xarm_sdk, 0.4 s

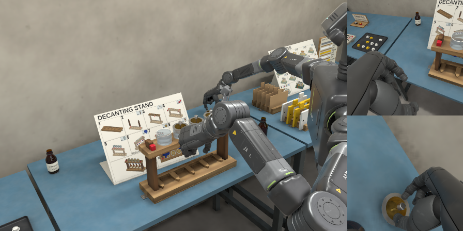R 489 -665 47, 1 0 -100, 97 -26 1, 16, tips 15 25 124, 16 68 126, 6 44 75, -10 41 66, -21 39 60. L 439 231 348, 0 -42 -91, -100 0 0, 26, tips 15 -18 124, 15 -75 126, 6 -43 74, -10 -41 66, -22 -39 59. Base. Camera 303 1101 910, 20 -87 -45, -98 -20 -4
right.set_servo_cartesian([488.6, -664.9, 46.7, 179.6, 0.1, 75.1])
right.set_gripper_position(144)
right.move_thumb(15.0, 24.8, 124.2)
right.move_index(15.6, 68.3, 125.7)
right.move_middle(6.0, 43.9, 74.5)
right.move_ring(-9.9, 40.5, 66.0)
right.move_little(-21.4, 38.6, 59.9)
left.set_servo_cartesian([439.4, 231.0, 348.2, -179.8, -25.0, -90.3])
left.set_gripper_position(234)
left.move_thumb(15.3, -17.9, 124.2)
left.move_index(15.2, -75.3, 125.5)
left.move_middle(6.0, -43.4, 73.7)
left.move_ring(-9.7, -40.6, 65.8)
left.move_little(-21.5, -39.4, 59.4)
base.move(0.0, 0.0, 0.0)

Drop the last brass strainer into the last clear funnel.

right.set_servo_cartesian([489.2, -664.8, 46.1, 179.7, 0.1, 75.1])
right.set_gripper_position(76)
right.move_thumb(15.0, 29.8, 124.2)
right.move_index(15.5, 62.0, 125.3)
right.move_middle(5.9, 44.0, 74.5)
right.move_ring(-9.9, 40.7, 65.2)
right.move_little(-21.2, 38.6, 60.0)
left.set_servo_cartesian([439.5, 231.0, 348.1, -179.8, -25.1, -90.3])
left.set_gripper_position(231)
left.move_thumb(15.2, -18.0, 124.2)
left.move_index(15.8, -75.2, 125.5)
left.move_middle(5.8, -43.7, 73.5)
left.move_ring(-9.7, -40.6, 65.4)
left.move_little(-21.3, -39.5, 59.3)
